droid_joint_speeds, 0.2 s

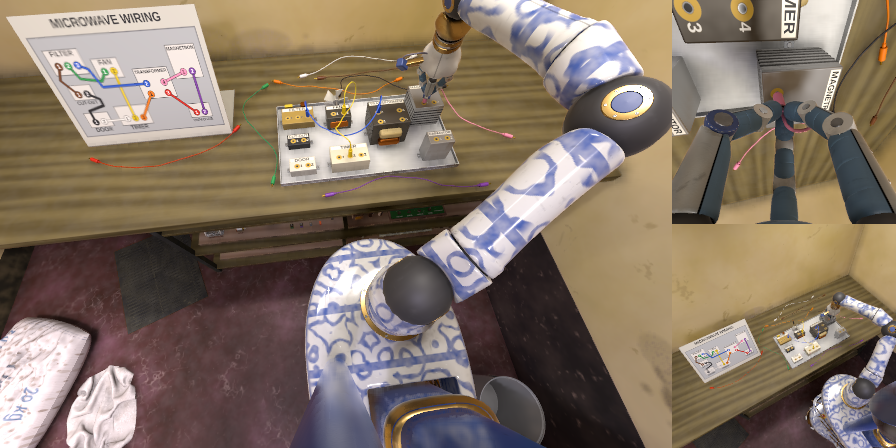R joints -115 -53 -96 89 -65 76 50, 577 -177 967, 23 -12 -97, 85 -46 26, 2, tips 0 -11 147, 7 4 147, -7 4 147. Torso joints 454. Base. Head -7 66. Camera -1 144 1455, 41 -5 -91, -12 -99 0

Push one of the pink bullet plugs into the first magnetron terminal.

[-0.40, -0.21, -0.15, -0.78, 0.36, 0.66, -0.42, 0.97, 0.000, 0.000, 0.000, 0.000, 0.000, 0.000, -0.008, 0.002, -0.004, 0.000, 0.000, 0.000, 0.00, 0.00, 0.00]
